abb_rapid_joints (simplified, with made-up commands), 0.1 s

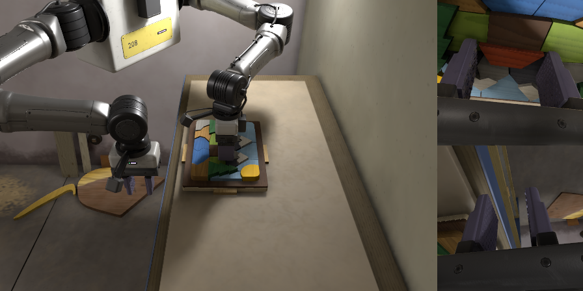R joints 96 74 -106 119 -94 80 -80, 421 -380 84, 0 0 -100, -81 -59 0, 32. L joints 84 -2 -96 82 86 -83 -60, 472 -130 58, 0 0 -100, -58 81 0, 64. Torso joints 414. Base. Camera 915 -758 653, -47 64 -61, 80 60 0
T_ROB_R: MoveAbsJ [95.9,73.8,-106.4,119.1,-94.0,79.7,-80.4], v10, fine, tool0;
T_ROB_R: g_MoveTo 32.0;
T_ROB_L: MoveAbsJ [84.4,-2.2,-96.3,81.8,85.5,-83.2,-60.0], v10, fine, tool0;
T_ROB_L: g_MoveTo 63.8;
Set_torso [413.7];
Set_base [0.0,0.0,0.0];

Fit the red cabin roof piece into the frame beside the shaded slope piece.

T_ROB_R: g_MoveTo 72.0;
T_ROB_L: MoveAbsJ [85.1,-2.1,-95.6,82.1,86.1,-83.9,-59.9], v30, fine, tool0;
T_ROB_L: g_MoveTo 73.8;
Set_base [0.1,0.0,0.0];
